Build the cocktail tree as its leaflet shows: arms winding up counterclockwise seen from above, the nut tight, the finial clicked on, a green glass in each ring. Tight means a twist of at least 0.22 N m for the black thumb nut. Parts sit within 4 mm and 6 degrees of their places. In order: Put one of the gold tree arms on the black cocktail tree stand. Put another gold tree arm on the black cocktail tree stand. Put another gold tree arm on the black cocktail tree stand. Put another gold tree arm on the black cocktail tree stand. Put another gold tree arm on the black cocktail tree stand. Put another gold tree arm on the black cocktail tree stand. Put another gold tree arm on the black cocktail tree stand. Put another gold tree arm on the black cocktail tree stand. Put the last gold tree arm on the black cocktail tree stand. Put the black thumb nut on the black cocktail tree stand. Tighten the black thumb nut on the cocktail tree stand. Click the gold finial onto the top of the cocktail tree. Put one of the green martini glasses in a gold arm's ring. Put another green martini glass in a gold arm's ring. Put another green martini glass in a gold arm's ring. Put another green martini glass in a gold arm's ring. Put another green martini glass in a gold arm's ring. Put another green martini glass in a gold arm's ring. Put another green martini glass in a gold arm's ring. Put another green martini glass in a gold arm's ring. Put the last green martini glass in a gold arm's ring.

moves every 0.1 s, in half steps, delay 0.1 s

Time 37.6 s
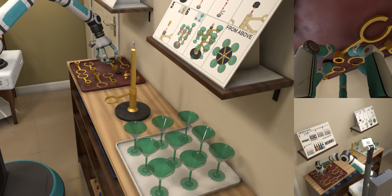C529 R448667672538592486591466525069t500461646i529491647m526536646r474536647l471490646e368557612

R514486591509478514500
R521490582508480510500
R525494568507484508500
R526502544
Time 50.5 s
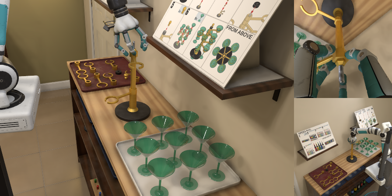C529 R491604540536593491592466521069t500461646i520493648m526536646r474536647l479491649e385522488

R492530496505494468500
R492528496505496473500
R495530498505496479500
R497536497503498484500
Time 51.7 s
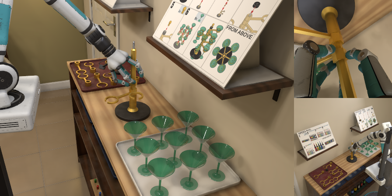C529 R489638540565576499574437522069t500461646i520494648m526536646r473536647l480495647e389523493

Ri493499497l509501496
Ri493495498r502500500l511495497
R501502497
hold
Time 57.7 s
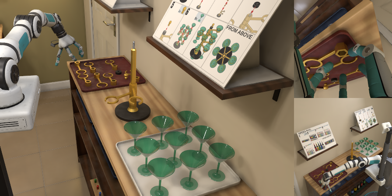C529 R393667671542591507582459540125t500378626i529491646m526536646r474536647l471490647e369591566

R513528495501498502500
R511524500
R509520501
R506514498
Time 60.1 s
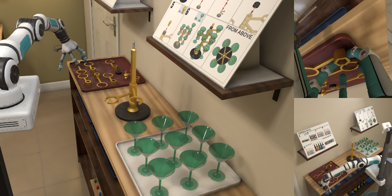C529 R397674671541591507582460541125t500378625i524493649m526536646r474536647l481494648e371594567

Rl511502493
Rl509501495
hold
hold
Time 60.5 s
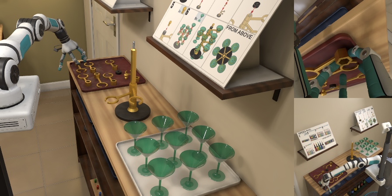C529 R397674671541591507582460541125t500378625i527493649m526536646r474536647l485496645e371594567

R501486496
R500474494
R500464494
R499464496
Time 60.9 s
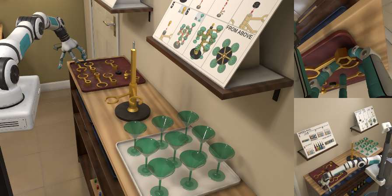C529 R397671671541591507582460541125t500378625i527493649m526536646r474536647l485496646e371592566

R499466496
R501472496
R501482496
hold
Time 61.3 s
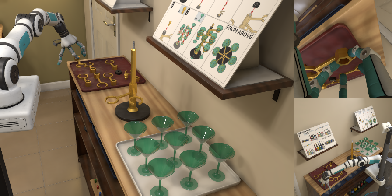C529 R397665671541591507582460541125t500378625i527493649m526536646r474536647l485496646e371589566

hold
hold
R512486485500496500500
R526474471498492501500
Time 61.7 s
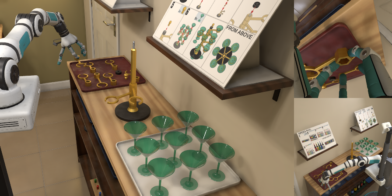C529 R397665671541591507582460541125t500378625i527493649m526536646r474536647l485495646e371589566

R541458455499488503500
R552450443499486504500
R558440436501482504500
R561440433499482504500
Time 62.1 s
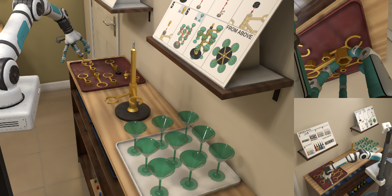C529 R407655661538592511578461549125t500378625i528493649m526536646r474536647l485495646e376569558

R562440431499482504500
R561440429499482504500
R559440428501482502500
R559440428501482502500
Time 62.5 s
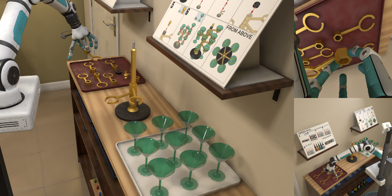C529 R420643646533593517571463560125t500378625i528493649m526536646r474536647l485495646e382549543

R557442424501484502500
R555444423501484502500
R552446421500484500500
R551448418499486498500
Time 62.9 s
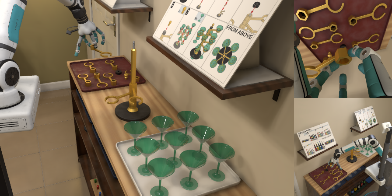C529 R432631630530593523563463568125t500378625i528493649m526536646r474536647l485495646e386536527

R550450416501488497500
R550450414502488499500
R550450416500488500500
R550450416500490500500
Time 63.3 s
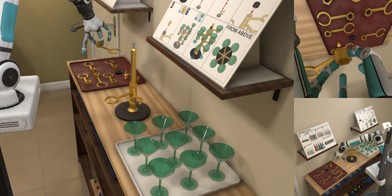C529 R442621614528592527556462573125t500378625i528493649m526536646r474536647l485495646e385527510

R551450418500490500500
R553450417498490501500
R553450419497492499500
R553450419497492499500
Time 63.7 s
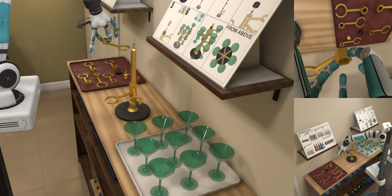C529 R455609594525592529549462578125t500378625i528493649m526536646r474536647l485495646e383523496

R553450419498492501500
R555450418500492500500
R555452418499492498500
R553454417499492498500
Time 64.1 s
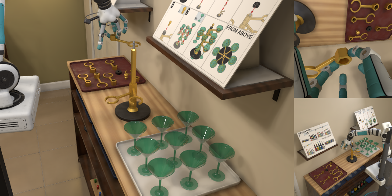C529 R467599576523592531544462581125t500378625i528493649m526536646r474536647l485495646e381521488

R552456415499490496500
R554456414499490496500
R553456417501490496500
R552460420500490494500
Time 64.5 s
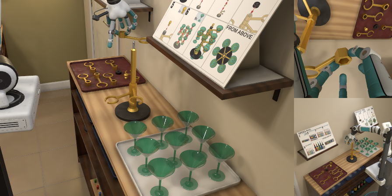C529 R479589558523592532537461584125t500378625i528493649m526536646r474536647l485495646e379521484

R549464423500492494500
R542472429498494494500
R532484448499494496500
R518498468499496498500
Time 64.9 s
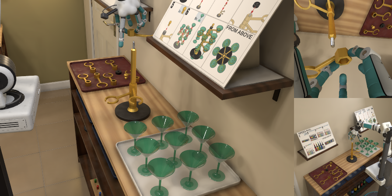C529 R489582542524591534530460587125t500378625i528493649m526536646r474536647l485495646e379521483

R509502484
R502500493499500498500
hold
hold
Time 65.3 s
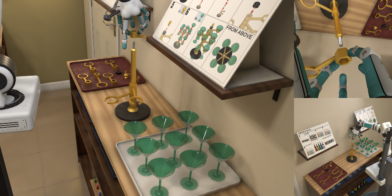C529 R491583539524591534528460587125t500378625i528493649m526536646r474536647l485495646e381521483

hold
hold
hold
R497498497
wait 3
R499512496500502506500
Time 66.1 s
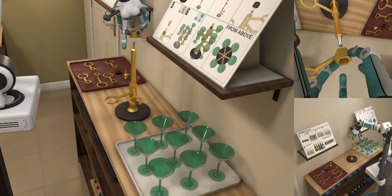C529 R491583540524591534528460587125t500378625i528493649m526536646r474536647l485495646e380521482

R498528494498502511500
R500544494497500510500
R499552496499500504500
R497548497
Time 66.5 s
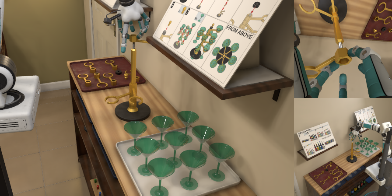C529 R491589539519593532531463587125t500378625i528493649m526536646r474536647l485495646e383521484

R497538497
R499532496
R499532496
R499538496509500497500
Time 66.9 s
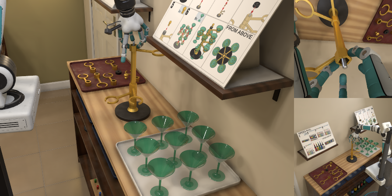C529 R491598539519593533531463587125t500378625i527493649m526536646r474536647l485495646e385522484

R496540495521498492500
R495538491524498491500
R495534491524500491500
R497532492524500489500
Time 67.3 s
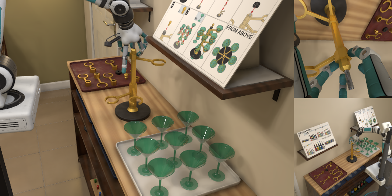C529 R491608539522587544529451582125t500378625i527493649m526536646r474536647l484496646e384522483

R498530494520500491500
R496538495515500495500
R496552495509500497500
R499566496
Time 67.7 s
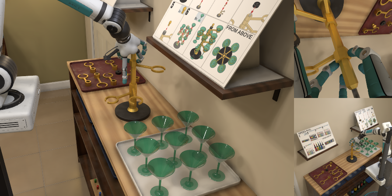C529 R491615539527578556526438574125t500378625i527493649m526536646r474536647l485495646e384522482

R499574498
R497566499
R497552497
R497536497l491498504
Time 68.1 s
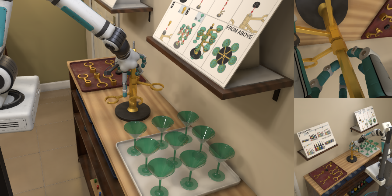C529 R491631539527577558525437573125t500378625i524493648m526536646r474536647l489496644e392523484

R497524497l485496506
R499516498l483496506
Ri501492503l489495504
Rl502500499
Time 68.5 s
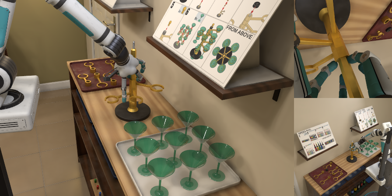C529 R490635538527577558525436573125t500378625i519503644m526536646r474536647l477493649e395524485

Rl508502497
Rt500509509i507497500l495498499
Rt500499499l493497499
Rt500498498i507497499l493497499
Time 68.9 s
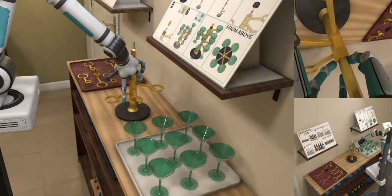C529 R490636538527577558525436573124t500379626i519504643m526536646r474536647l478493648e395524485

Rt500496496i506494499
Rt500499498i505491499
Ri505489500
Rt500499499i507487502
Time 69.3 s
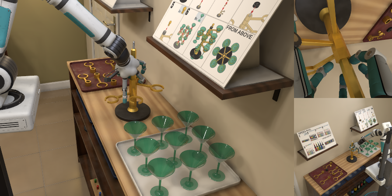C529 R491636539528577558525436573125t500378625i523503638m526536646r474536647l471490647e396524485

Ri512486506
Ri513488506
Ri511493505
Ri500501503
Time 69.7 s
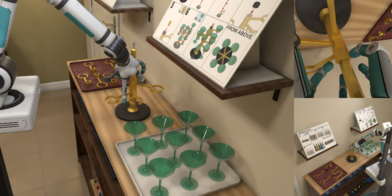C529 R490637539527577557525437573126t500377624i533490642m526536646r474536647l471490647e396524485

Ri494503502
Ri493502502
R498496494
R494488483i497500501
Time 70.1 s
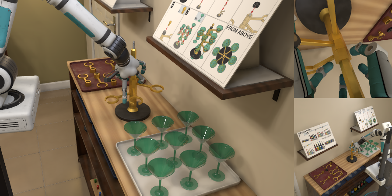C529 R490637539528577557525437573126t500377624i532491645m526536646r474536647l471490647e396524485

R488480466
R484470450
R479466444
R459474453496508506500
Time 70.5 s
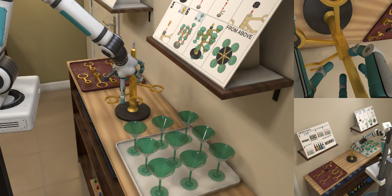C529 R488633532528577557525436573126t500377624i529491646m526536646r474536647l471490647e391523483

R438488469490516512500
R423504498487522516500
R422518524485526516500
R426526548486524514500
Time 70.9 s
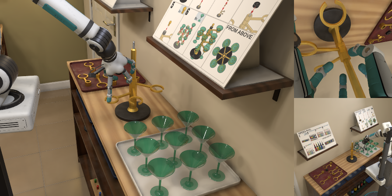C529 R476630526528582550537443573126t500377624i529491646m526536646r474536647l471490647e377521480

R431528563490520512500
R437528572493518511500
R443526576495516508500
R446528575496516508500
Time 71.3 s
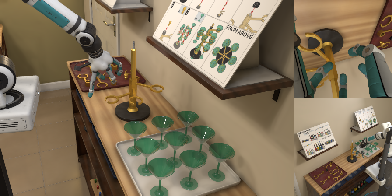C529 R461637539527589538554454570126t500377624i529491646m526536646r474536647l471490647e371521479

R448528574498514507500
R448528574498514507500
R446528575499514509500
R446528573500514506500
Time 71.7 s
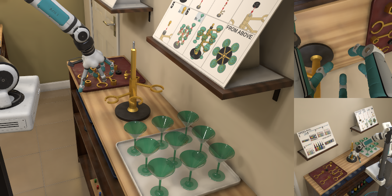C529 R450643556527591531563459565126t500377624i529491646m526536646r474536647l471490647e376521483

R448528572502514506500
R447530570504516505500
R446530569503516503500
R445530567503516503500
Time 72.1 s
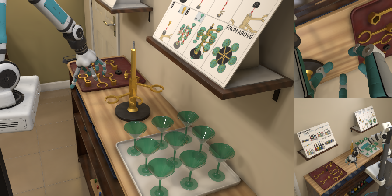C529 R438650573527592529572461558126t500377624i529491646m526536646r474536647l471490647e381522493

R445530565505516502500
R443534565507518502500
R444536567507518502500
R452536566507518502500
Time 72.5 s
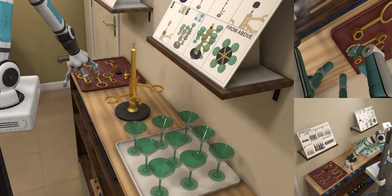C529 R426658588529592527579461547126t500377624i529491646m526536646r474536647l471490647e382525506

R463534562507516502500
R493524545505510502500
R517514524503504501500
R519506506
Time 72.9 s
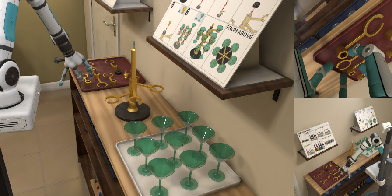C529 R419665602532591527584460537126t500377624i529491646m526536646r474536647l471490647e382531519

R506500500
hold
hold
R504510501
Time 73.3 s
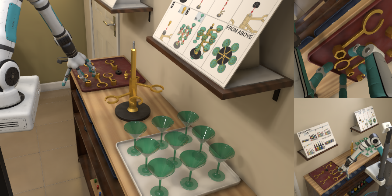C529 R422666603532591527584460536126t500377624i529491646m526536646r474536647l471490647e384532521

R511522500500502500500
R513526502
R511526502
R510524503
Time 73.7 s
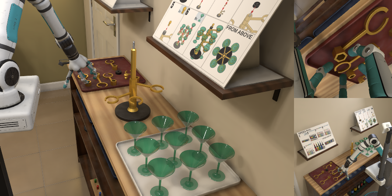C529 R424670604532591527584460535126t500377624i529491646m526536646r474536647l471490647e385534524

R507520502
R504510501
hold
hold
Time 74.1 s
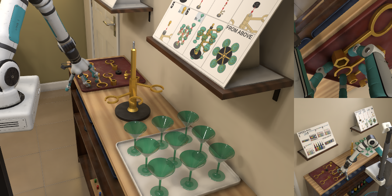C529 R425675604532591527584460535126t500377624i529491646m526536646r474536647l471490647e387537528

hold
Ri492502501l508503501
hold
Ri492502501l508503500
Ri493502499l507502499
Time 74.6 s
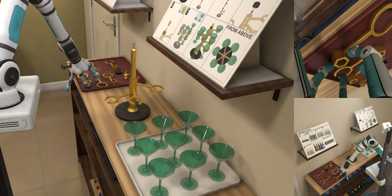C529 R425675604532591527584460535126t500377624i525492647m526536646r474536647l476492648e387536528

Ri494502499l507502498
Ri490503497l511503497
Ri487504495l513503495
Ri485503494l515503494
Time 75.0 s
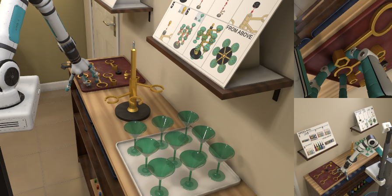C529 R425675604532591527584460535126t500377624i522494648m526536646r474536647l479494648e387536528

Ri483503492l517502491
Ri482501491l518500491
Ri482500491l518498491
hold
R499496498
